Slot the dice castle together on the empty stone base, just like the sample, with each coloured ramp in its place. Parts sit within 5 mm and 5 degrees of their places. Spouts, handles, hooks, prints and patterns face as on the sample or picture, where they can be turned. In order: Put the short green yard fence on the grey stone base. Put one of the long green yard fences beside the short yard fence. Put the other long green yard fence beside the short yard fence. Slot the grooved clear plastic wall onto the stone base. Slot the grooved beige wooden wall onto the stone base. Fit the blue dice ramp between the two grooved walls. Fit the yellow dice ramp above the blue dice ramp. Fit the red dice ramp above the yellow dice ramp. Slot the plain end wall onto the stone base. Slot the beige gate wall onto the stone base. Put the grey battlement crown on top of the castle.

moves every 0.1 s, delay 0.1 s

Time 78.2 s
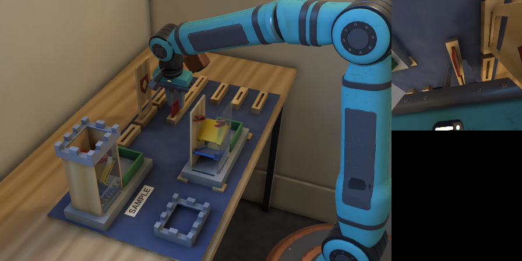C536 R488691550507598516407500537026

hold
hold
R501499500500500500474
hold
hold
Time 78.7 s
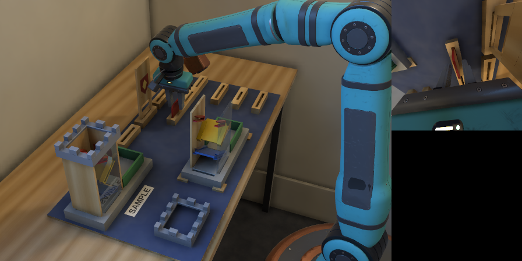C536 R488692550507599516407500537006

R500498499
R500496499
R500491499
R501483499
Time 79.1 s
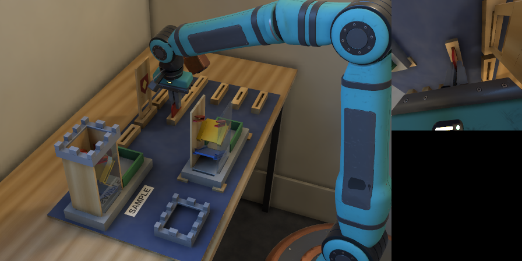C536 R488691550507599516407500537004

R501473498501499500500
R501468494501497499500
R500468488502494496500
R499472479503490493500
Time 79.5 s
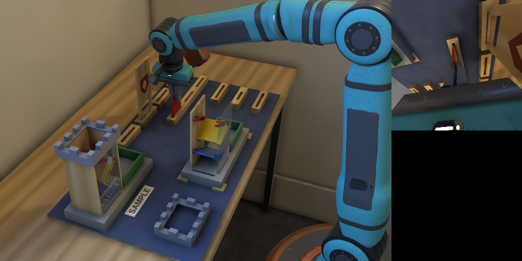C536 R488683549507598517406501535004

R498476471505486490500
R498478464505483488500
R498478460506482487500
R497478456506482487500
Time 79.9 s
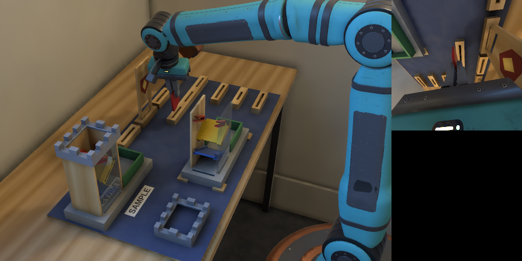C536 R487675540515596524402511519004

R497477454506481487500
R497478452506481486500
R497479452505481486500
R497480452505482486500
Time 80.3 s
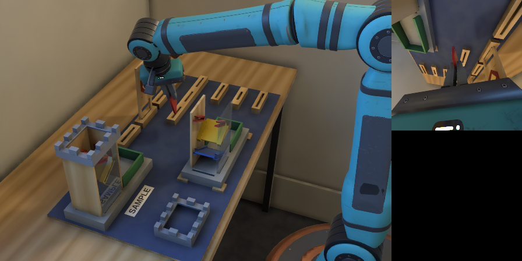C536 R486667524523590536403526498004

R497480453505482487500
R497481453506481487500
R497481452506481487500
R497482452506481487500
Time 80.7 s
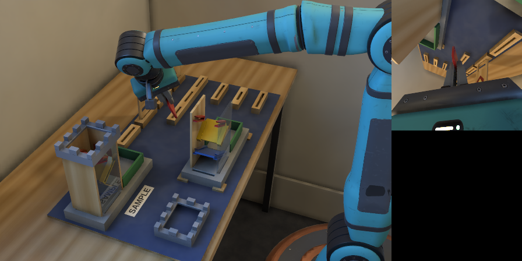C536 R485661507528583548411541480004

R498482452505482487500
R499482452505482486500
R500483452505482486500
R504484454506481486500
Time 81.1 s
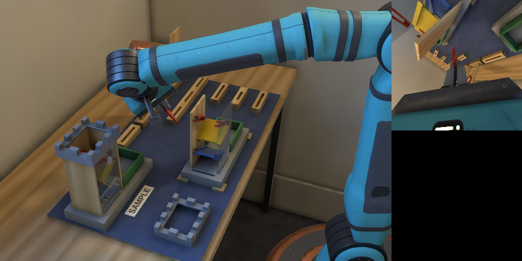C536 R484655491528574561426557465004

R508485456506482486500
R516486460506482486500
R522487465506483486500
R528489470506483485500
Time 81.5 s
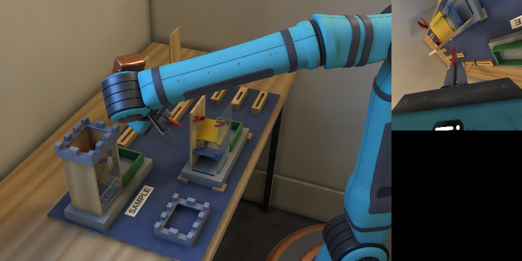C536 R487650476525565572446571455004

R531490475506483485500
R531492480506484486500
R530495486506485487500
R526498494505487489500
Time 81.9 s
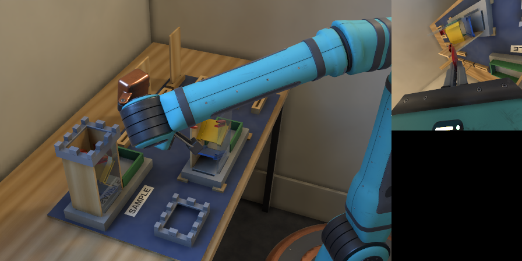C536 R497647467520555581468582453004

R522503503503491492500
R516505509502494495500
R511506511
R507504509
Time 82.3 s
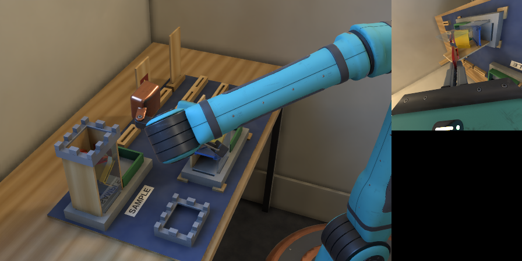C536 R504648468515549586482587454004

hold
hold
hold
hold
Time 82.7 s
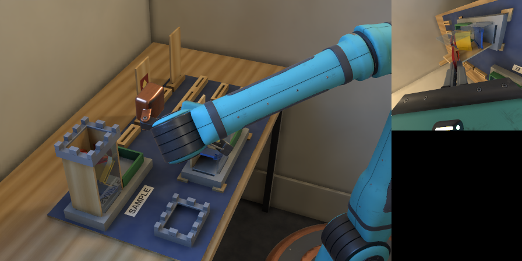C536 R505649470515549586482587454004

hold
hold
R501499501
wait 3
R502499501
R503500503
R504502506
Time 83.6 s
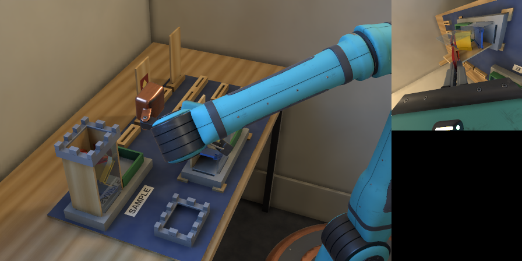C536 R505649470515549586482587454004

R505504509
R505505511
R506506512
R507509515
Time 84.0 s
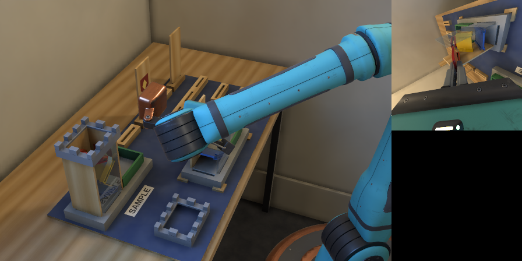C536 R507651473515549586482587454004

R509511518
R510512520
R510512521
R508510517
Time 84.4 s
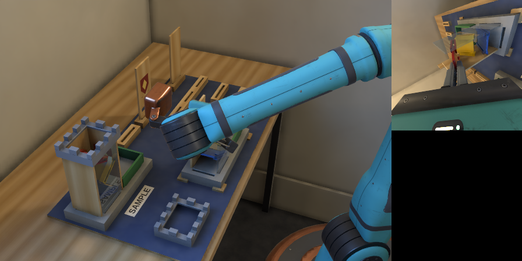C536 R509656480515549586482587454004

R506506512
R504503506
hold
hold
